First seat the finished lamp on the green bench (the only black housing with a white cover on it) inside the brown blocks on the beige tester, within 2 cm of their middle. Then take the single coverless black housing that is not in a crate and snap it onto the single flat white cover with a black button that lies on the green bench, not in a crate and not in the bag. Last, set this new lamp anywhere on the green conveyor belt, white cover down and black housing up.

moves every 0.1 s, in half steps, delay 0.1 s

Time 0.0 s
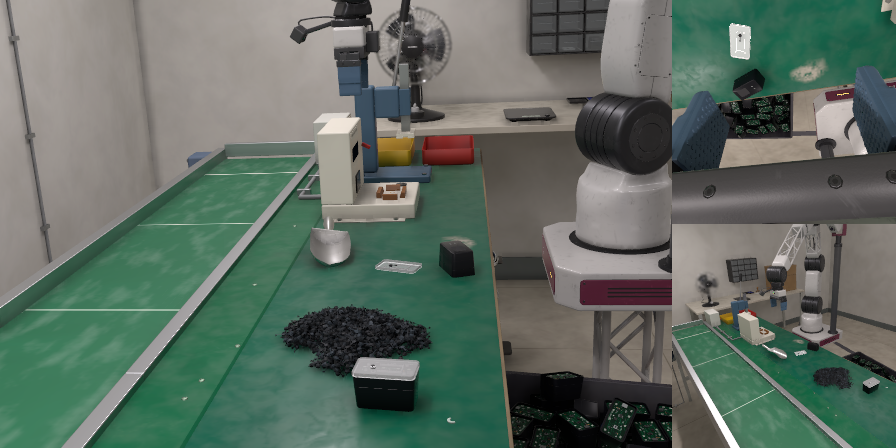C516 R507548622500600500514500599094e634416661

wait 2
Re506508501
hold
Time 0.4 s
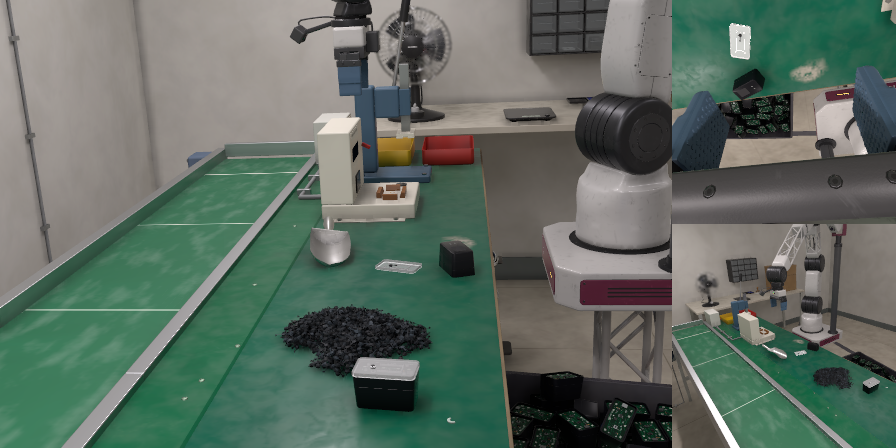C516 R507548622500600500514500599094e634416662

Re510516503
Re510520503
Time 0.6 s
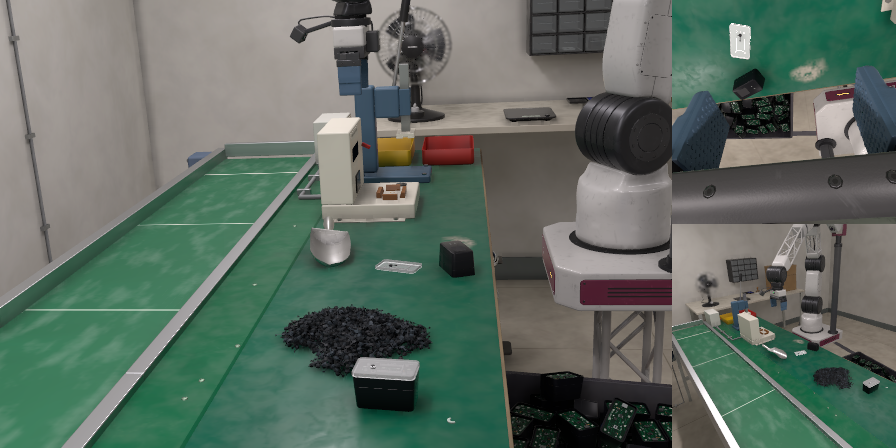C516 R507548622500600500515500599094e635417662

Re511520504
Re510518503
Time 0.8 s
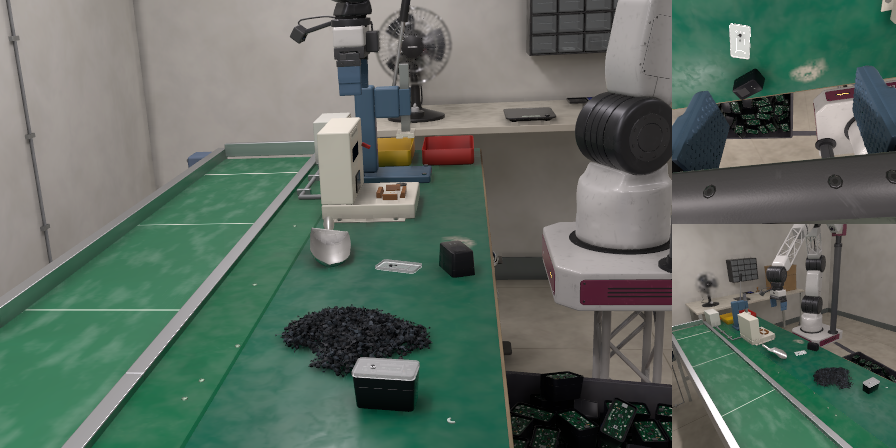C516 R507548622500600500515500599094e636420662

Re511518504
Re510518503
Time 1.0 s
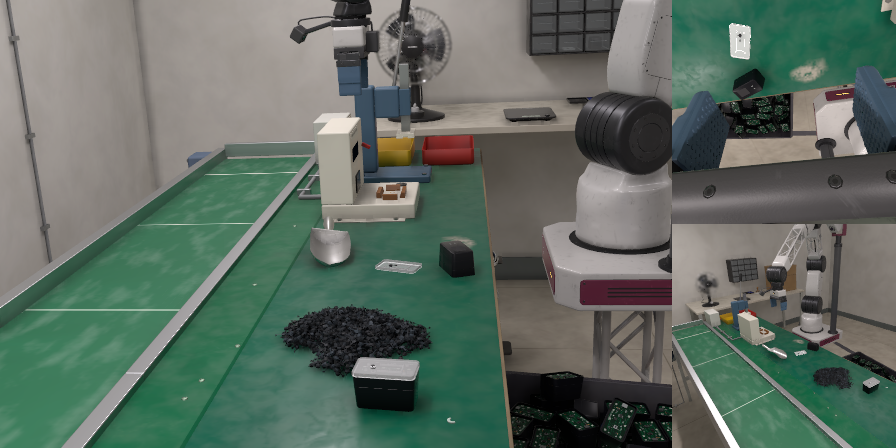C516 R507548622500600500515500599094e637422663

Re511520504
Re511522504
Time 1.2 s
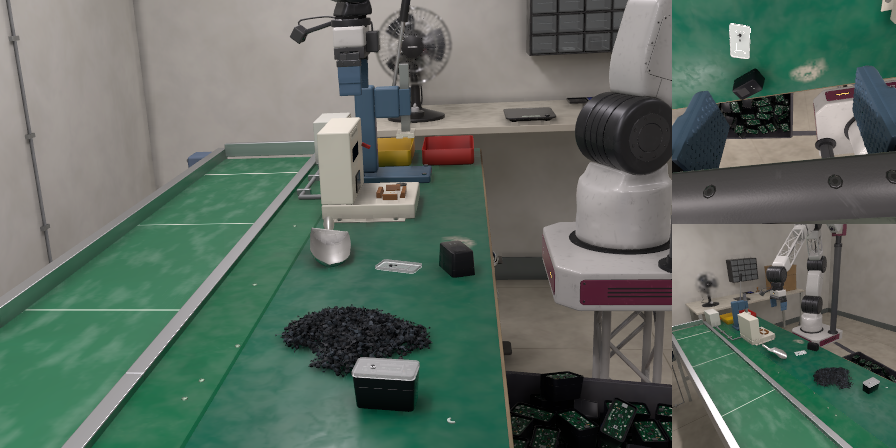C516 R507548622500600500515500599094e638424663

Re511522504
Re511522504
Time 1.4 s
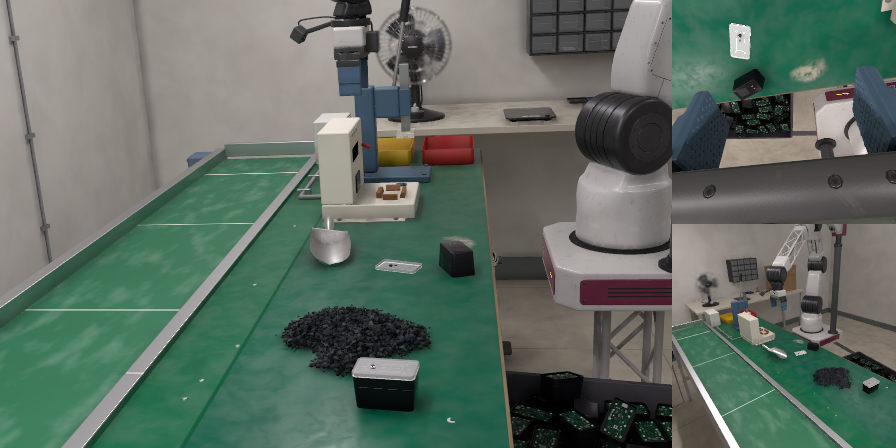C516 R507548622500600500515500599094e639425663

Re511524504
Re511526504
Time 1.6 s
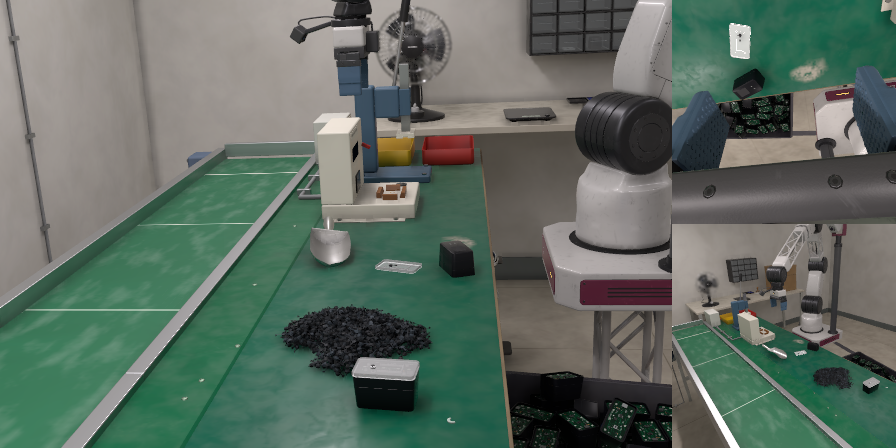C516 R507548622500600500515500599094e641429664

Re511526504
Re511526504
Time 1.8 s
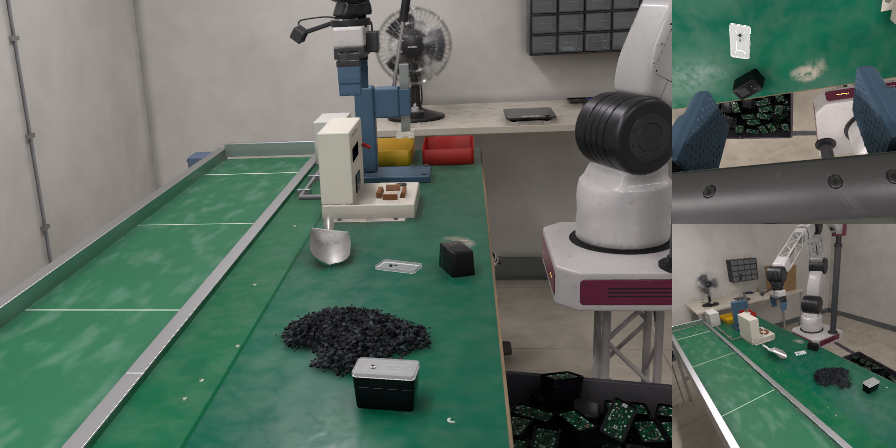C516 R507548622500600500515500599094e642432664

Re514528504
R500502496500500500476e510526503
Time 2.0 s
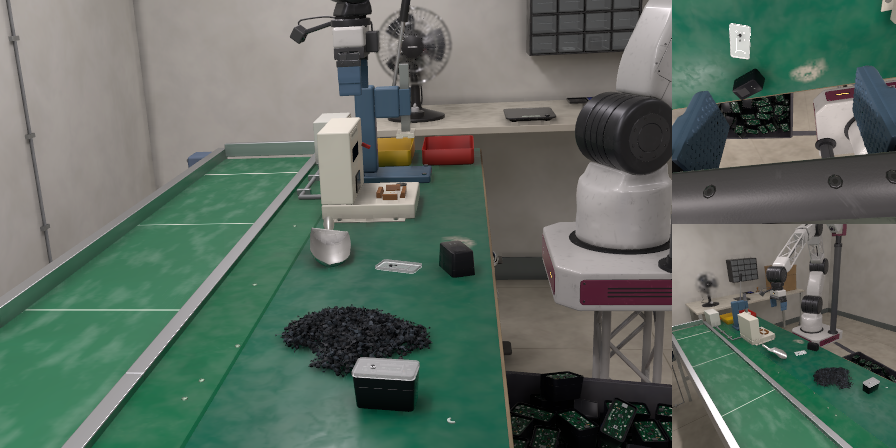C516 R507548622500600500515500599094e643435664

R502506480e502516501
R505512459
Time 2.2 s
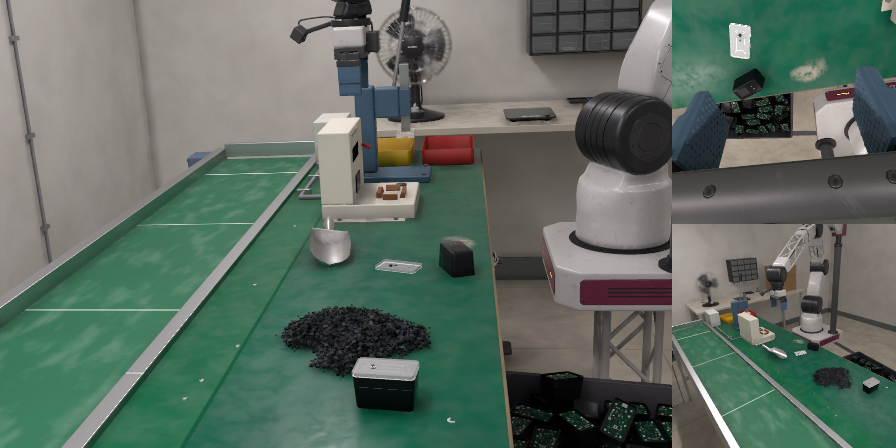C516 R507548621500600500515500599094e643437664

R507520432
R510528411
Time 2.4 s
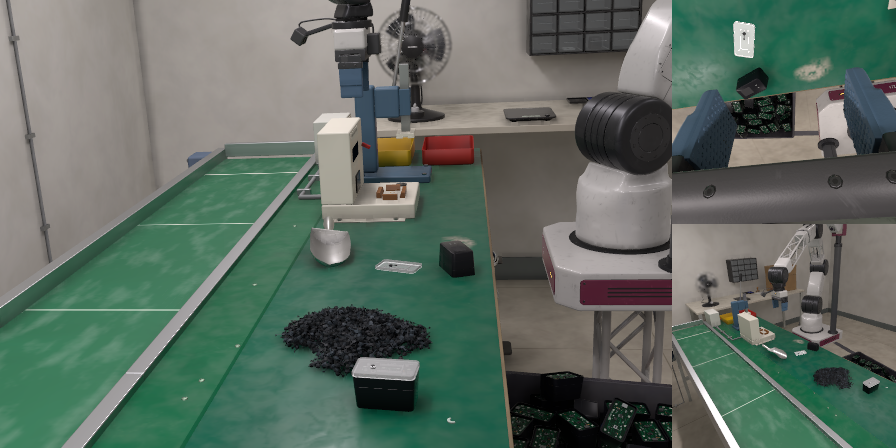C516 R507550616500600500515500599070e641437664

R513530399500502500500
R513532394
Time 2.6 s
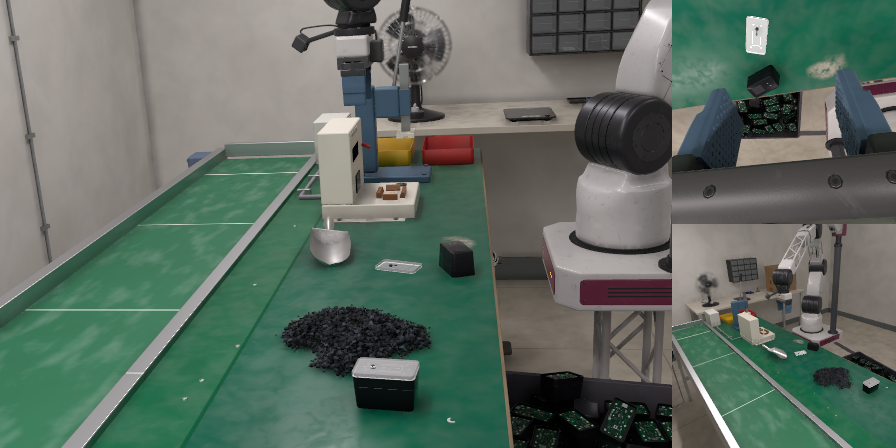C516 R508553606500600500515500599070e638437662

R512534391
R511534390497502501500
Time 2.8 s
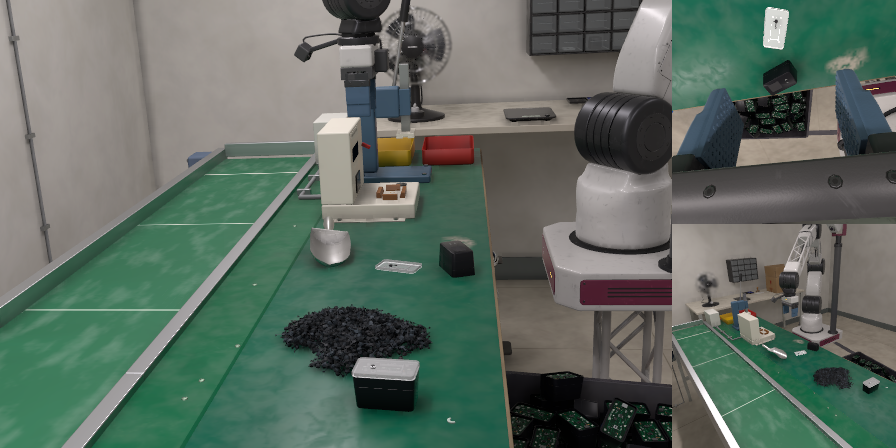C516 R510556594500600501516499599070e633438659

R511532390497504501500e460516465
R513532390
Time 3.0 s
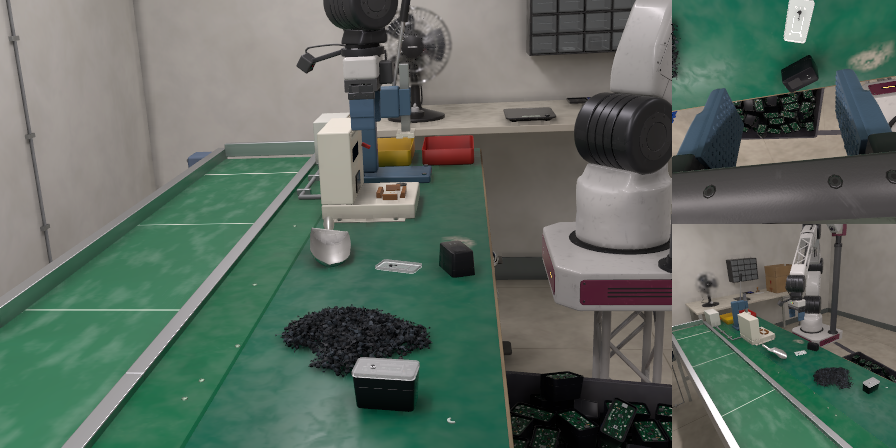C516 R511560583500600500516500599070e628439655

R513532390500502500500
R512534391500502500500
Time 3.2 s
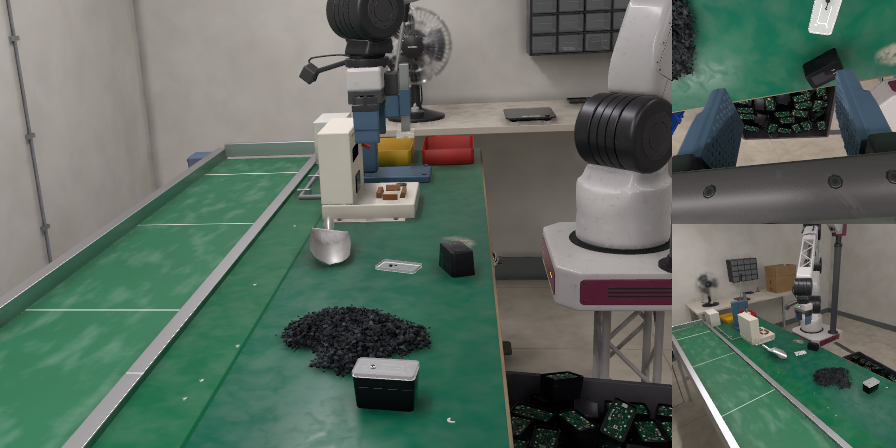C516 R512563571500600500517500598070e624441650

R511532390
R511532390498502499500
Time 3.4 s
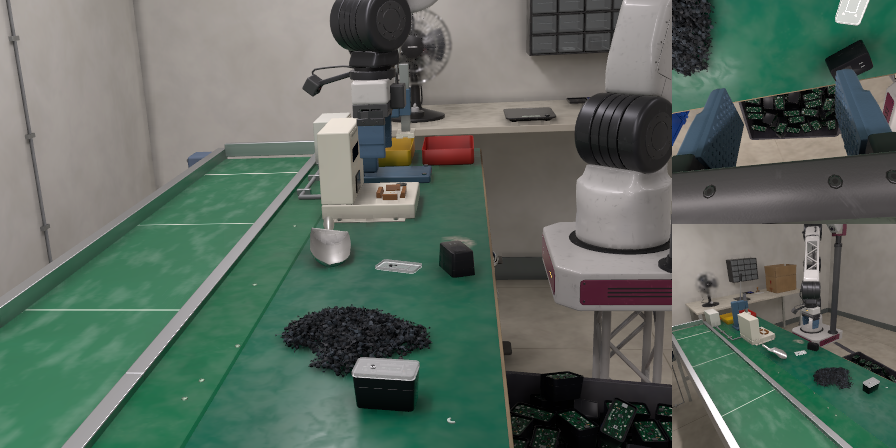C516 R514567559500600501518499598070e619442644

R512534391498504499500
R512534391
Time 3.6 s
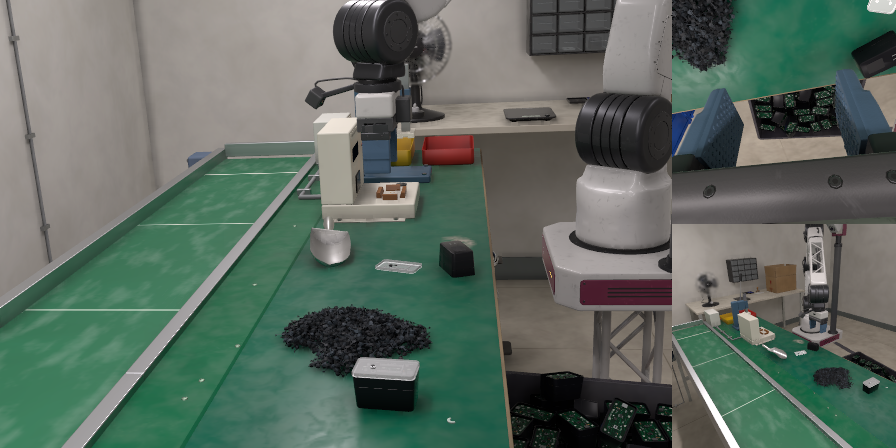C516 R515570548500600501519499598070e615444637

R512534389e466528436
R512534389499502502500e467532434
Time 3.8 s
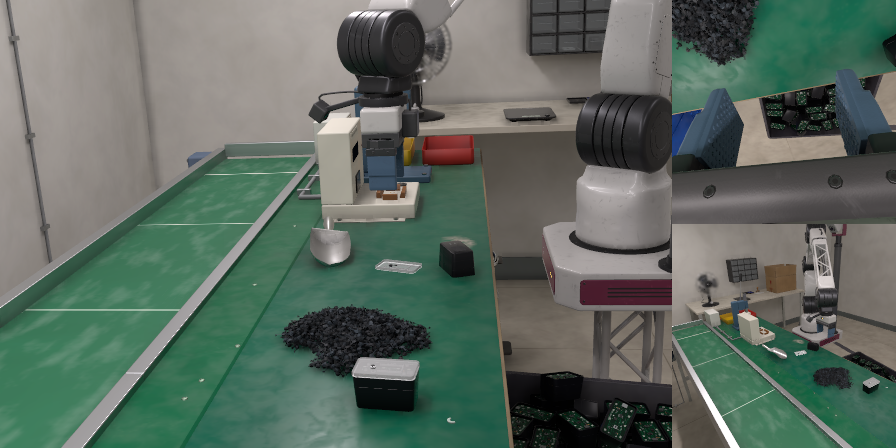C516 R516574536500600501520499598070e611447630

R512534391
R512536391498502499500
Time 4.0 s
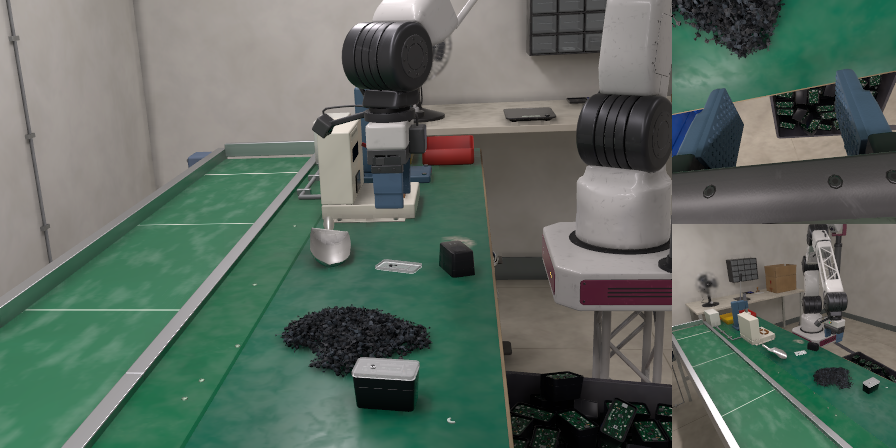C516 R518577524500600501521499598070e607450623

R511536393498504499500
R511538393
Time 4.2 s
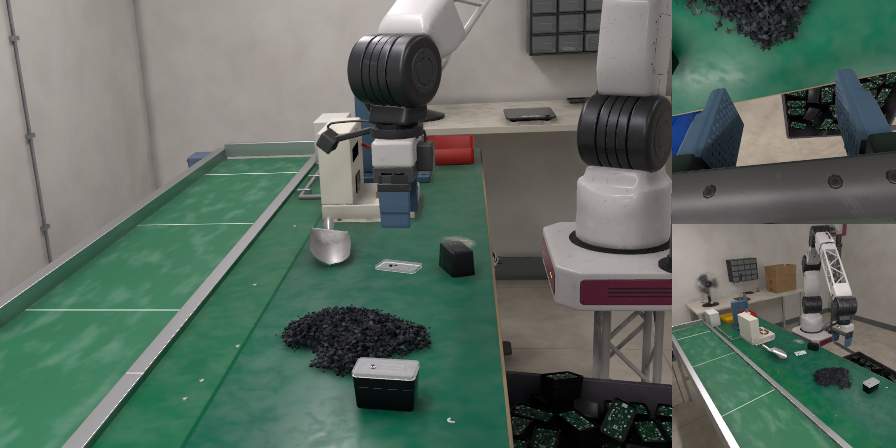C516 R519580516500600501521499598070e606451619

R511540393
R511542393500502500500
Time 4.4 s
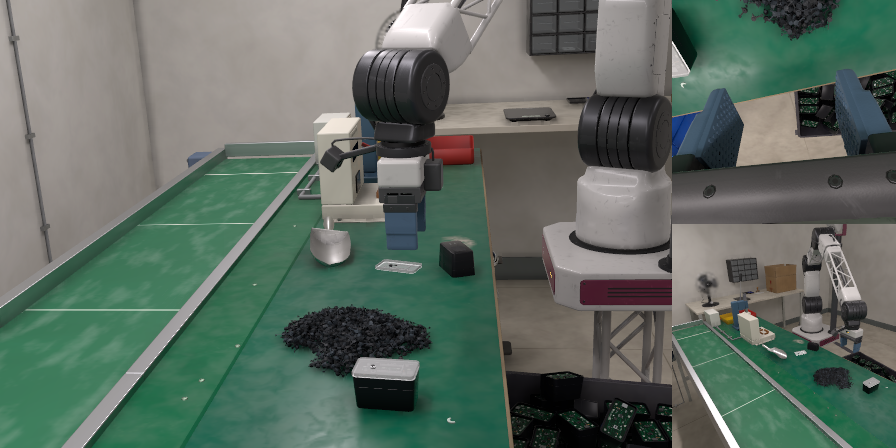C516 R520585502500600500522499597070e601457607

R511542393
R512544396497502501500e481550426
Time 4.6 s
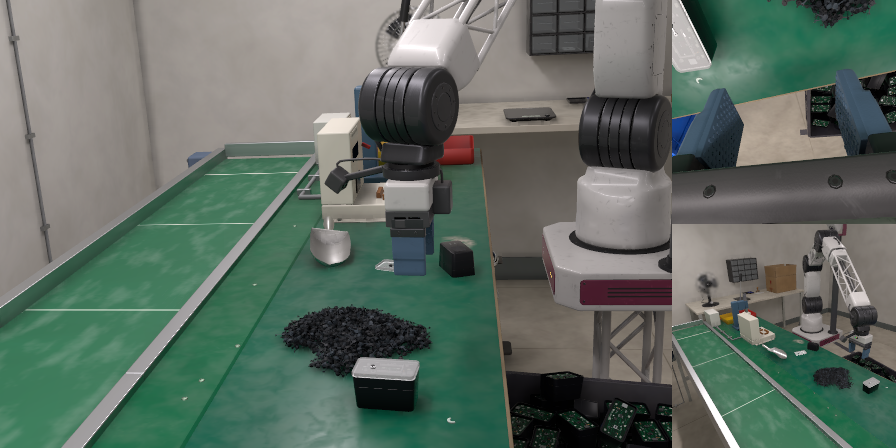C516 R521589493500600501523499597070e599459602

R510546404
R510542415
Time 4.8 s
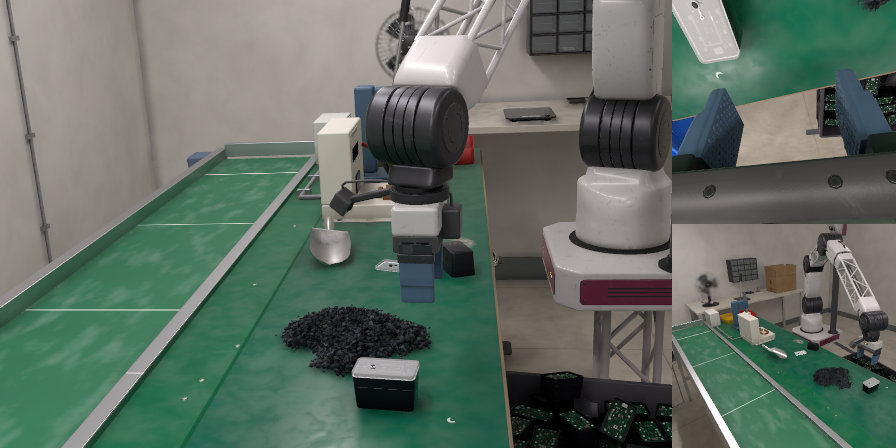C516 R523594479500600500524500597070e596467590

R507532437e485526447
R504522458e489514463
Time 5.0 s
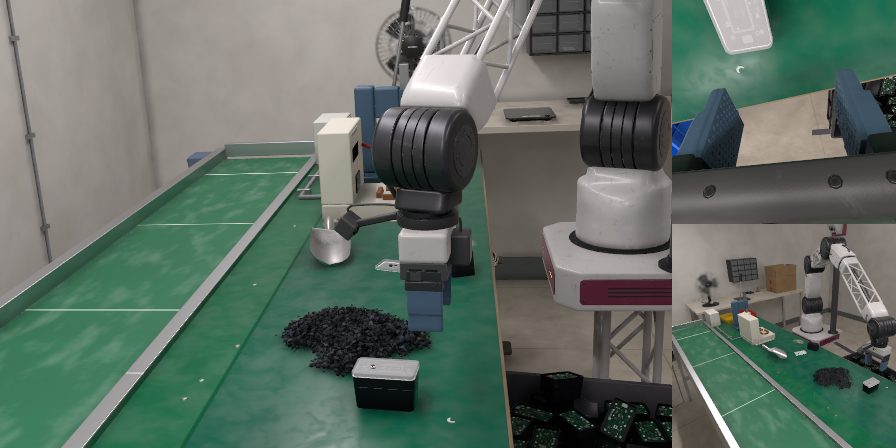C516 R524599471500600500524500597070e595470584

R500510479
R499504495500502500500
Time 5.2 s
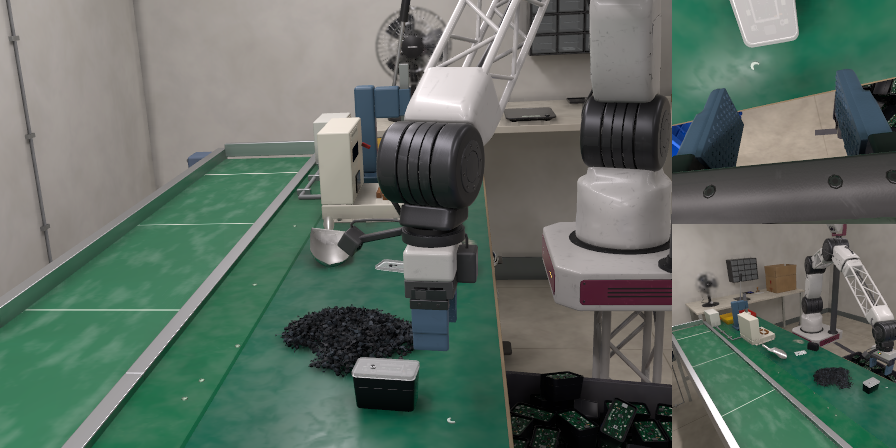C516 R524601467500600500524500597070e594471582

R498498499
R500500500500500500500
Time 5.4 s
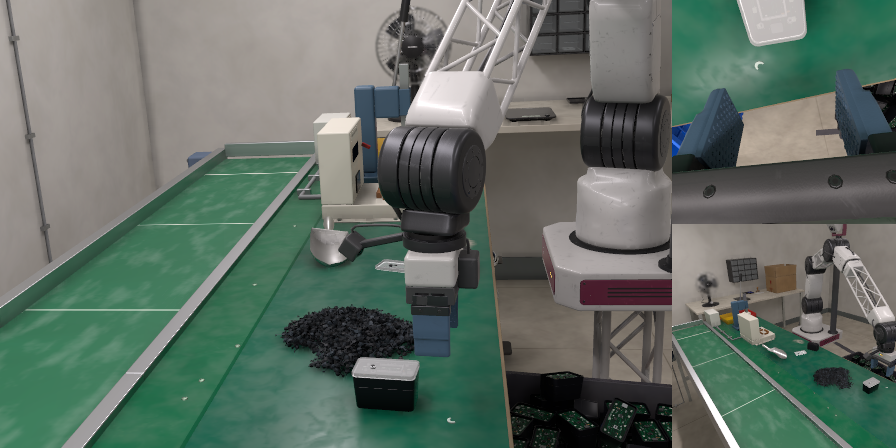C516 R524601467500600500525500597070e594471582

R497502501
R486508504
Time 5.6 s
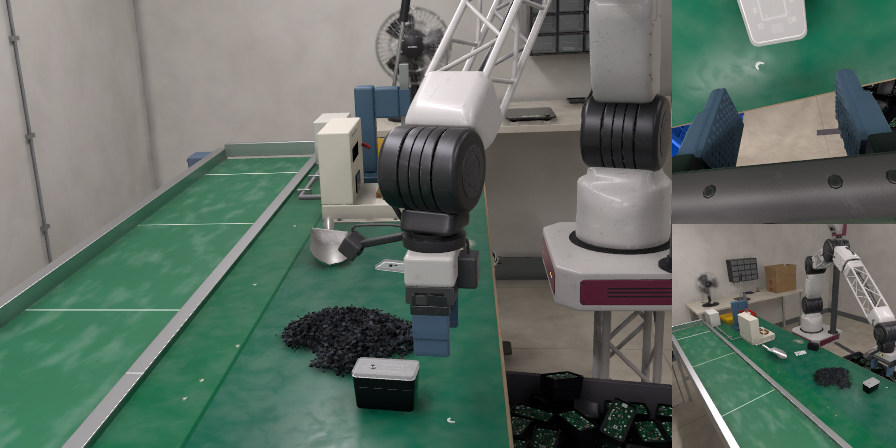C516 R524601467500600500524500597070e594471582

R473520507
R459536511
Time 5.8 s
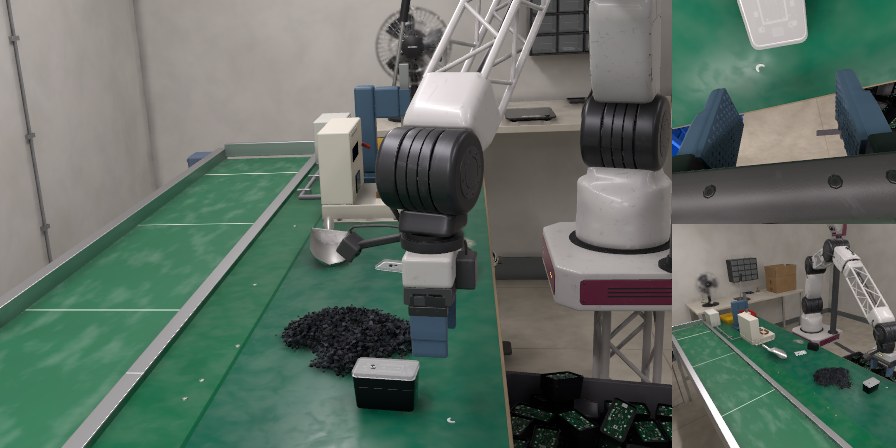C516 R522602467500600500524500597070e592472581

R454550512
R458556513500502500500
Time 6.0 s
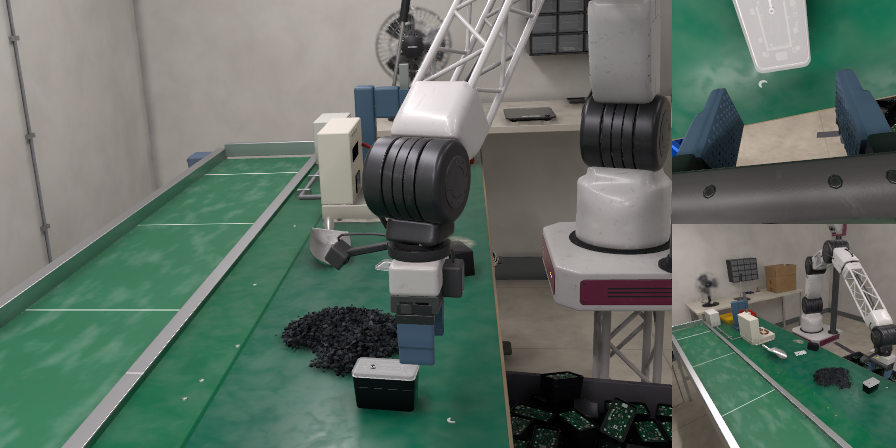C516 R518606468500600500524500597070e589475580

R466552510
R477544507
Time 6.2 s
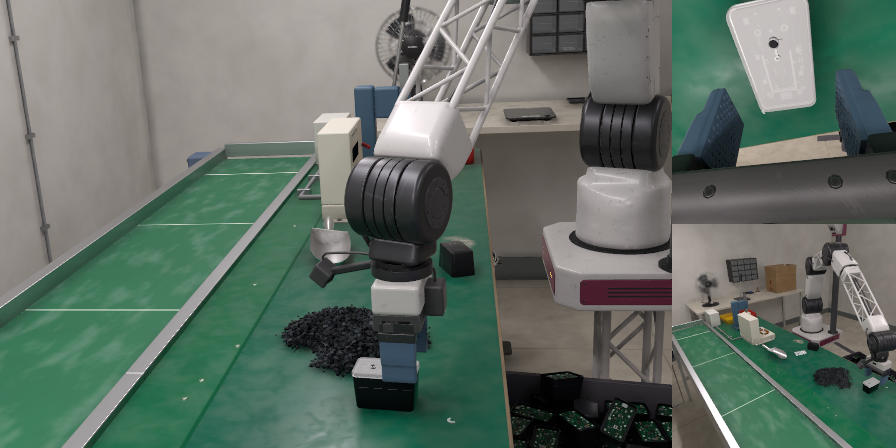C516 R514611469500600500525500597070e587477579

R486530504
R495516501
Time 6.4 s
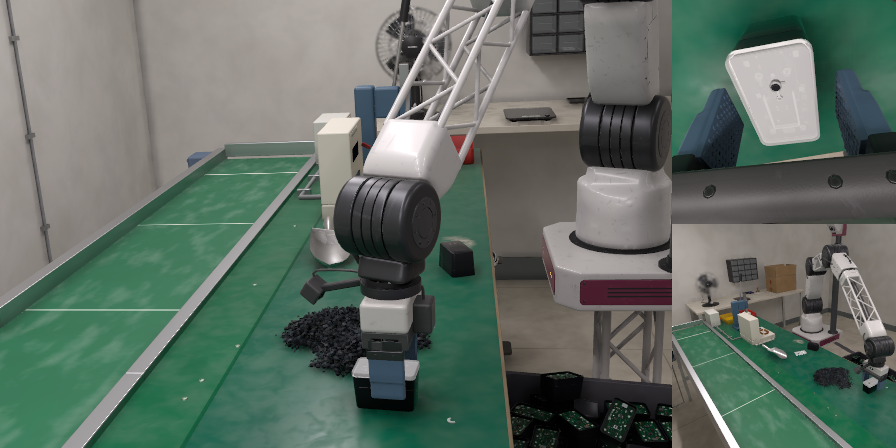C516 R511617470500600500525500597070e584480577

hold
R500500500500500500460
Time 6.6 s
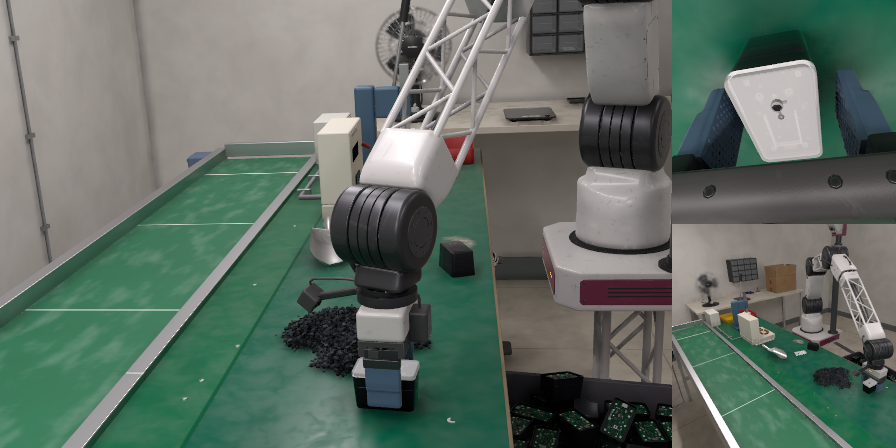C516 R511618470500600500525500597070e584480577

R500500500500500500460
R500500500500500500460
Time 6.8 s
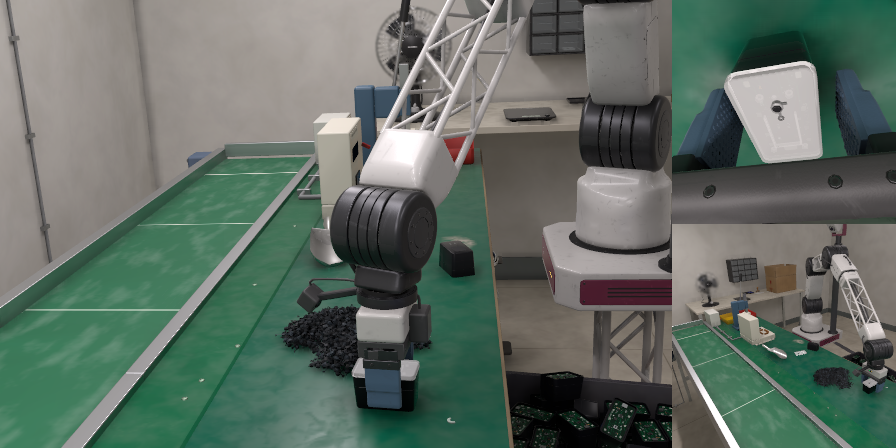C516 R511618470500600500525500597070e584480577

hold
R500500500500500500460
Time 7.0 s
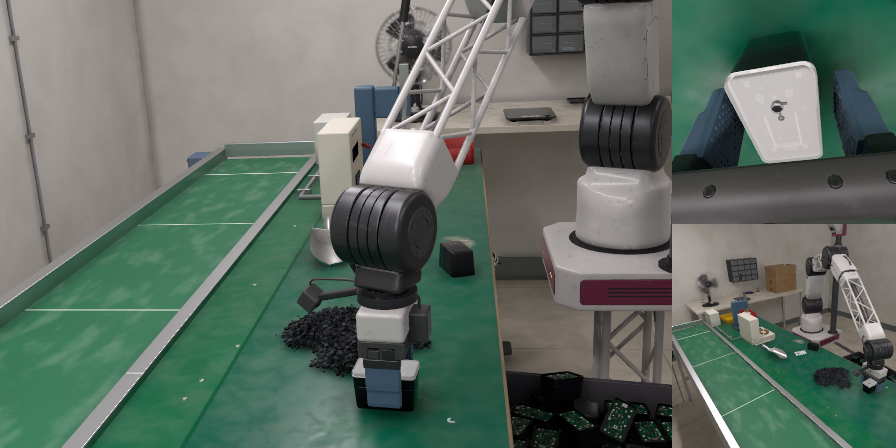C516 R511618470500600500525500597053e584480577

R500500500500500500472
hold
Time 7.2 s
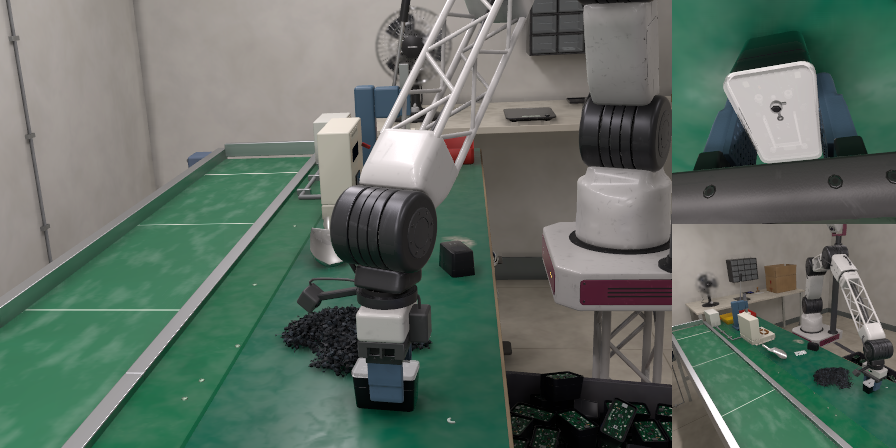C516 R511618470500600500525500597042e584480577

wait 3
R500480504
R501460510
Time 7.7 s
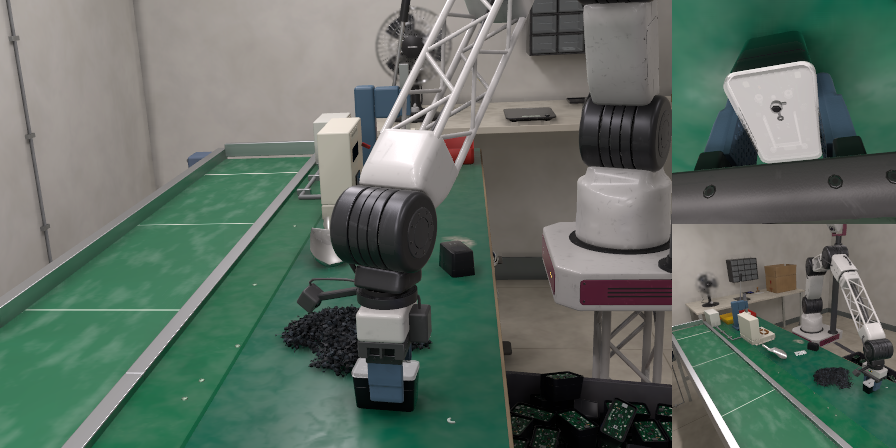C516 R511618471500600500525500597042e584479578

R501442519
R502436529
